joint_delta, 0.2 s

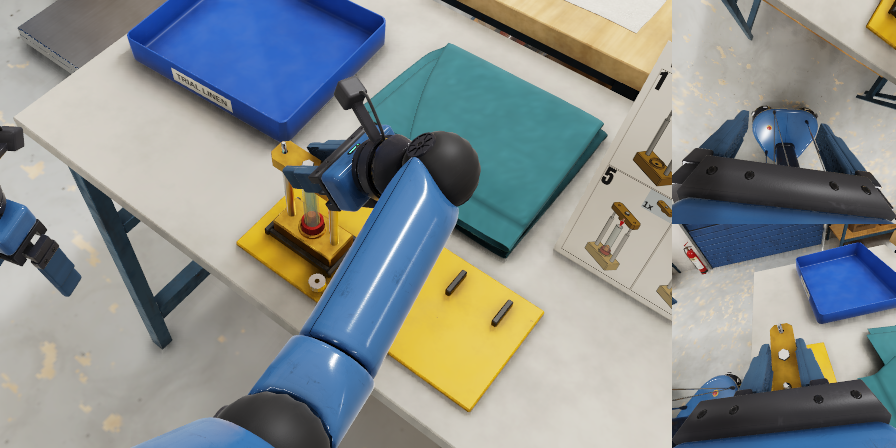R joints 11 26 69 52 -84 100, 651 -146 168, 30 74 -60, 93 -37 1, 34. L joints -12 2 112 5 -108 -172, 443 121 131, 8 -9 -99, -11 -99 9, 94. Torso joints 806. Base. Camera 108 -373 912, 53 19 -83, 31 -95 -2

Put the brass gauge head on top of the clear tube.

R499499502500500501510 L500500501500500500500 B500500500
